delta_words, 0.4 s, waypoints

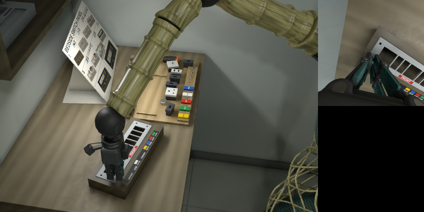R -140 1010 832, -1 100 0, 14 0 99, 8. Base. Camera 1868, 0 65 76, 100 0 0

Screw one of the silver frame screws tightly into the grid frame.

R down 4 near 2 tipaway 0 close 8 B500500500
